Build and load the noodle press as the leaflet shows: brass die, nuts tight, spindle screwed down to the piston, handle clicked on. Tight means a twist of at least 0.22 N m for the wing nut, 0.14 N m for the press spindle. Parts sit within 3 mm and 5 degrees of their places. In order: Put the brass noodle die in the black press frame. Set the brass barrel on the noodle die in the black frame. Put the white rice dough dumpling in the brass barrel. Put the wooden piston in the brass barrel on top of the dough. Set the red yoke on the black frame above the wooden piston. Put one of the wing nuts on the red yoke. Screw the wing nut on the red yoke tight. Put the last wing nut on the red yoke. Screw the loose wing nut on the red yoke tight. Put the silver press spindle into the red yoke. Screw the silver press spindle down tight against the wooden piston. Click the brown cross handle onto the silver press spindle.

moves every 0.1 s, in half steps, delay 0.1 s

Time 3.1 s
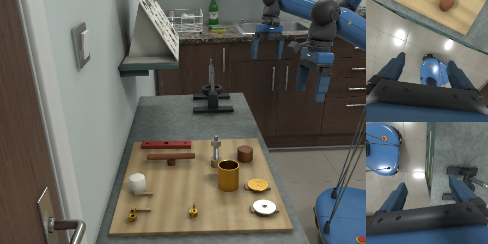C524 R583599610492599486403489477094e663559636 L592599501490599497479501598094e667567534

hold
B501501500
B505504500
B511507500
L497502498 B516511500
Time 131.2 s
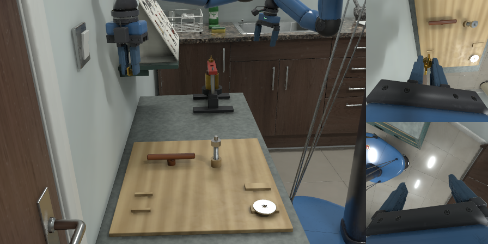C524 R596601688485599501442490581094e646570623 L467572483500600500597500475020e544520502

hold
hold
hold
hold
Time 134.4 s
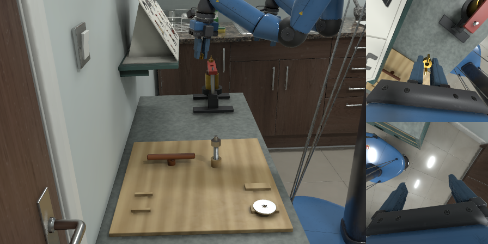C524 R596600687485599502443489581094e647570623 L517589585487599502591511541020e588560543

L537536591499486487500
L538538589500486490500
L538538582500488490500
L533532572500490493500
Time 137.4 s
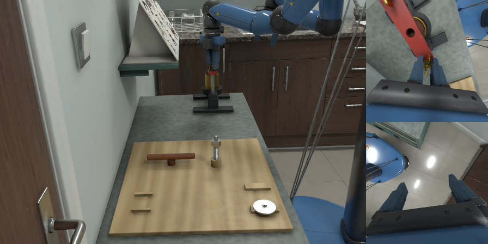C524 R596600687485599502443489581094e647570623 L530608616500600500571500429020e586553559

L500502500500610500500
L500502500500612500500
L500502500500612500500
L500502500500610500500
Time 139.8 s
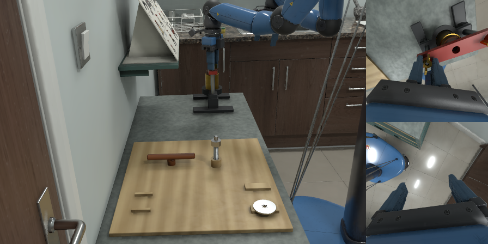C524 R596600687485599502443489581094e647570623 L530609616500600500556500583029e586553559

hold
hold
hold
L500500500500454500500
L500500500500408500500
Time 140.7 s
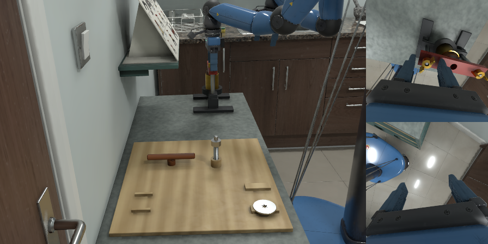C524 R596600687485599502443489581094e647570623 L530609616500600500484500599051e586553559

L500498500500390500500
L500498500500392500500
L500498500500392500500
L500500500500392500500
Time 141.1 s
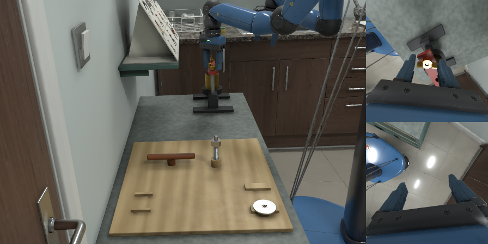C524 R596600687485599502443489581094e647570623 L530608616500600500416500555051e586554559

L500500500500390500500
L500498500500390500500
L500498500500392500500
L500498500500392500500
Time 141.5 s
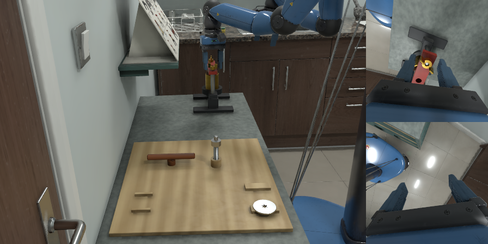C524 R596600687485599502443489581094e647570623 L530608616500600500403500475051e586554559

L500500500500390500500
L500500500500390500500
L501500498500392500500
L501498498500392500500
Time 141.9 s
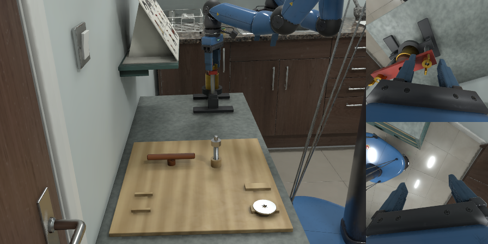C524 R596600687485599502443489581094e647570623 L530608616500600500453500412051e586553559

L500498500500390500500
L500498500502392501500
L500500500502392501500
L500500500501392498500
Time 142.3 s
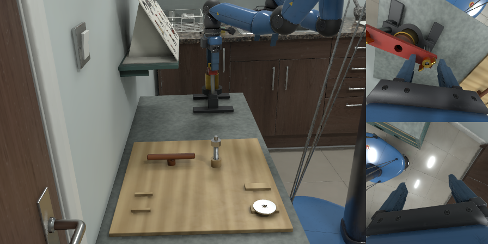C524 R596600687485599502443489581094e647570623 L530608616500600500533500406051e586553559

L500498500501390498500
L500498500500390500500
L503500499500392500500
L502500501500392500500
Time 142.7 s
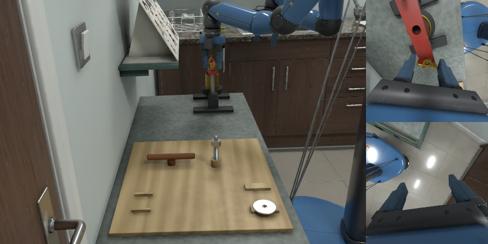C524 R596600687485599502443489581094e647570623 L530608616500600500592500461051e586553559

L500498500500392500500
L500498500500396500461
L501500498500428500500
L500500500500464500500
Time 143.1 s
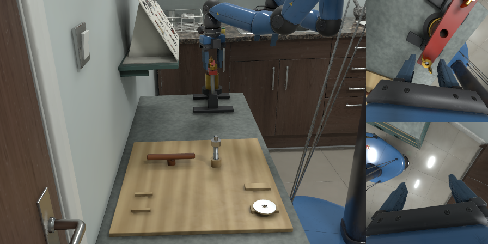C524 R596600687485599502443489581094e647570623 L530608616500600500592500540051e586553559

L500498500500486500500
hold
hold
L500500500500500500500
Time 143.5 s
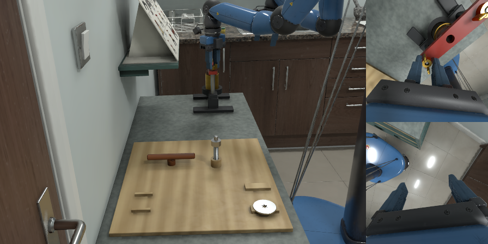C524 R596600687485599502443489581094e647570623 L530608616500600500584500555021e586553559

hold
hold
L500500500500546500500
L500500500500592500500
L500500500500608500500
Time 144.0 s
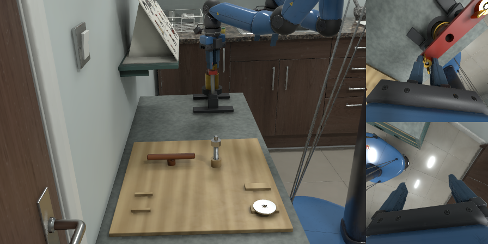C524 R596600687485599502443489581094e647570623 L530608616500600500590500543020e586553559

L500500500500610500500
L500500500500608500500
L500500500500608500500
L500500500500610500500
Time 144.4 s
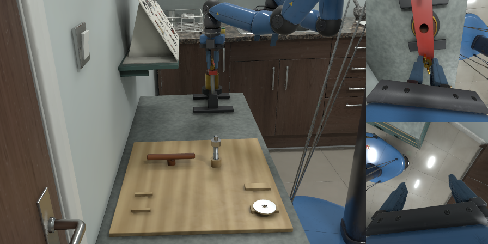C524 R596600687485599502443489581094e647570623 L530608616500600500593500463020e586553559

L500500500500610500500
L500500500500608500500
L500500500500608500500
L501500498500608500500
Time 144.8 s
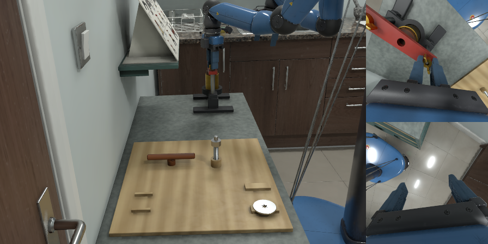C524 R596600687485599502443489581094e647570623 L530608616500600500535500406020e586553559

L501500498500608500500
L501500498500610500500
L501500498500610500500
L501500498500608500500
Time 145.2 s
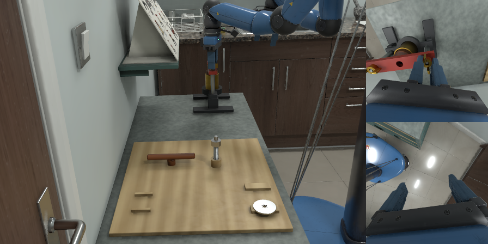C524 R596600687485599502443489581094e647570623 L530608616500600500455500411020e586553559

L500500500500610500500
L500500500500610500500
L500500500500610500500
L500500500500608500500
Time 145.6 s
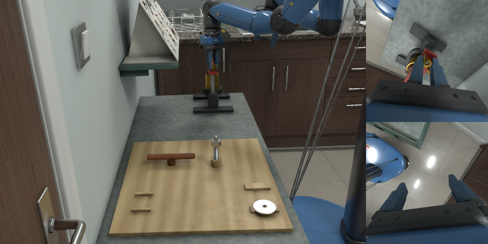C524 R596600687485599502443489581094e647570623 L530608616500600500404500473020e586553559

L501500498500608500500
L501500498500610500500
L500500500500610500500
L500500500500608500500
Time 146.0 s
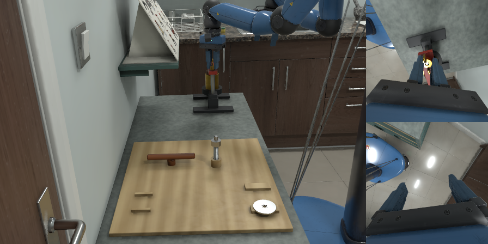C524 R596600687485599502443489581094e647570623 L530608616500600500415500553020e586553559

L500500500500608500500
L500500500500610500500
L501500498500610500500
L501500498500610500500
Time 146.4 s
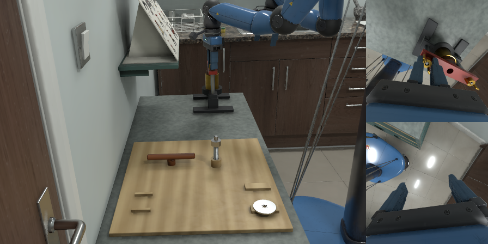C524 R596600687485599502443489581094e647570623 L530608616500600500481500598020e586553559

L501500498500602500530
L501500498500572500500
L501500498500538500500
L501500498500514500500
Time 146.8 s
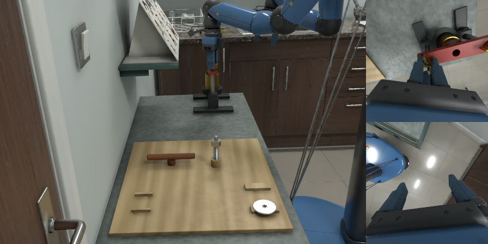C524 R596600687485599502443489581094e647570623 L530608616500600500550500587020e586553559

L500500500
hold
hold
hold
hold
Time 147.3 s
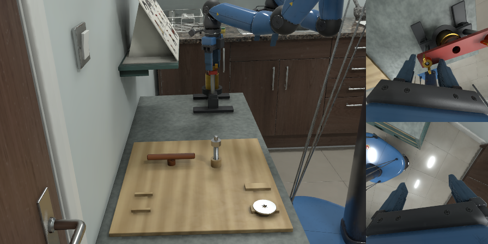C524 R596600687485599502443489581094e647570623 L530608616500600500555500583050e586553559

L500498500500456500500
L500498500500410500500
L500500500500392500500
L500500500500390500500
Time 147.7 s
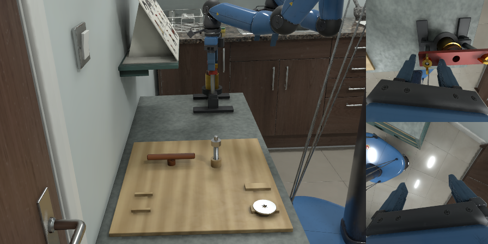C524 R596600687485599502443489581094e647570623 L530608616500600500515500599050e586553559

L500500500500390500500
L500500500500392500500
L501500498500392500500
L501500498500392500500
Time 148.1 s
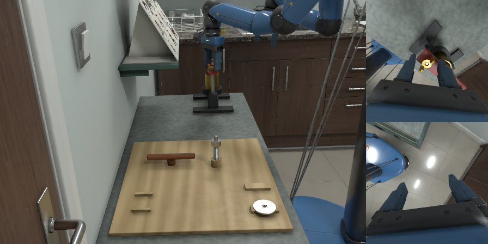C524 R596600687485599502443489581094e647570623 L530608616500600500437500578050e586553559

L500498500500392500500
L500498500500390500500
L502500501500390500500
L502500501500390500500
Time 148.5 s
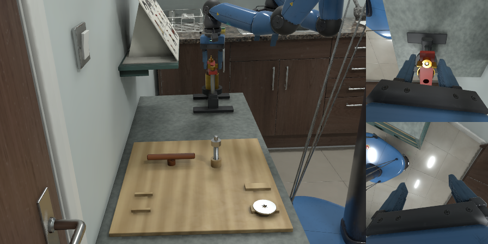C524 R596600687485599502443489581094e647570623 L530608616500600500400500506050e586554559

L500500500500392500500
L500500500500392500500
L500500500500392500500
L500498500500390500500
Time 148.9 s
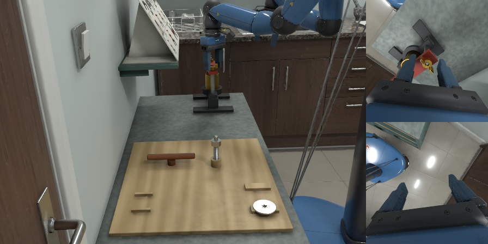C524 R596600687485599502443489581094e647570623 L530608616499600500428500430050e586554559

L500498500501390498500
L500500500501392498500
L501500498500392500500
L501500498500392500500
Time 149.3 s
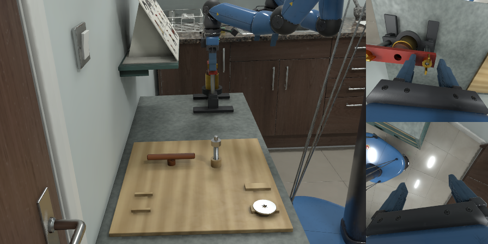C524 R596600687485599502443489581094e647570623 L530608616500600500503500400050e586553559

L500500500500392500500
L500498500500390500500
L500498500500390500500
L500500500500392500500
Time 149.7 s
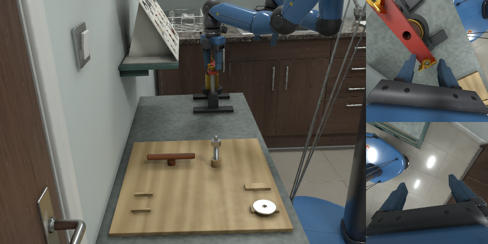C524 R596600687485599502443489581094e647570623 L530608616500600500576500435050e586553559

L500500500500392500500
L500500500500392500500
L501500498500392500500
L500500500500396500461
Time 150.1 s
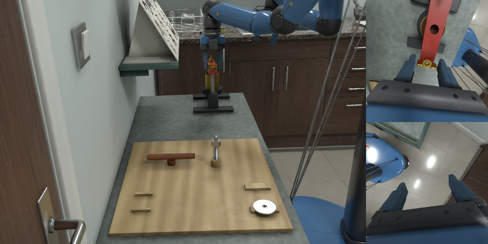C524 R596600687485599502443489581094e647570623 L530608616500600500599500511050e586553559

L500500500500428500500
L500498500500464500500
L501498498500486500500
hold
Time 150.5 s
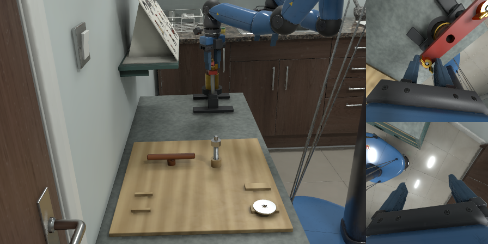C524 R596600687485599502443489581094e647570623 L530608616500600500584500554023e586553559

hold
L500500500500500500500
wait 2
L500500500500546500500
L500500500500592500500
L500500500500608500500
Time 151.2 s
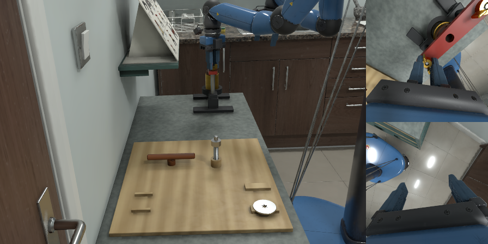C524 R596600687485599502443489581094e647570623 L530608616500600500590500543020e586553559

L500500500500608500500
L500500500500608500500
L500500500500610500500
L500500500500610500500
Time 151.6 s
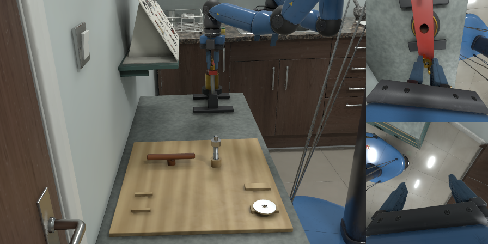C524 R596600687485599502443489581094e647570623 L530608616500600500593500463020e586553559

L500500500500610500500
L500500500500610500500
L500500500500608500500
L500500500500608500500
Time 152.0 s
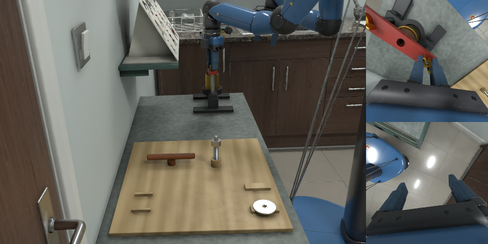C524 R596600687485599502443489581094e647570623 L530608616500600500535500406020e586553559

L501500498500608500500
L501500498500610500500
L501500498500610500500
L501500498500608500500
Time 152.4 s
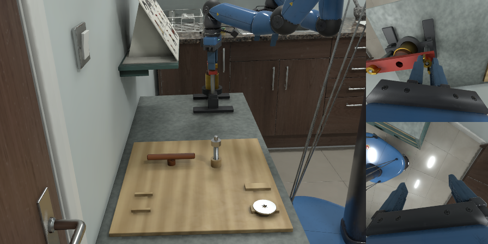C524 R596600687485599502443489581094e647570623 L530608616500600500455500411020e586553559

L500500500500610500500
L500500500500610500500
L501500498500608500500
L501500498500608500500
